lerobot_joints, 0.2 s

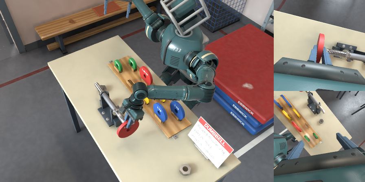R joints 156 45 -98 86 -49 101 -12, 363 -192 401, 38 28 -88, 86 -46 23, 110. L joints 122 41 -110 73 -78 81 28, 602 295 153, 34 1 -94, 0 -100 -1, 16. Torso joints 249. Base. Camera 937 890 1199, -35 -54 -76, -84 54 0
{"right_j1.pos": 156.0, "right_j2.pos": 44.8, "right_j3.pos": -98.1, "right_j4.pos": 86.5, "right_j5.pos": -48.8, "right_j6.pos": 101.1, "right_j7.pos": -12.2, "right_grip.pos": 100, "left_j1.pos": 121.7, "left_j2.pos": 41.2, "left_j3.pos": -110.1, "left_j4.pos": 72.5, "left_j5.pos": -78.0, "left_j6.pos": 81.5, "left_j7.pos": 28.5, "left_grip.pos": 14, "t1.pos": 249.2, "forward.pos": 0.0, "left.pos": 0.0, "turn_left.pos": 0.0}

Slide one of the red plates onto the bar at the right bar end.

{"right_j1.pos": 155.8, "right_j2.pos": 44.7, "right_j3.pos": -98.0, "right_j4.pos": 87.0, "right_j5.pos": -48.7, "right_j6.pos": 100.8, "right_j7.pos": -12.1, "right_grip.pos": 100, "left_j1.pos": 122.1, "left_j2.pos": 41.3, "left_j3.pos": -109.9, "left_j4.pos": 72.7, "left_j5.pos": -78.0, "left_j6.pos": 81.8, "left_j7.pos": 28.5, "left_grip.pos": 0, "t1.pos": 249.6, "forward.pos": -0.2, "left.pos": 0.2, "turn_left.pos": 0.0}
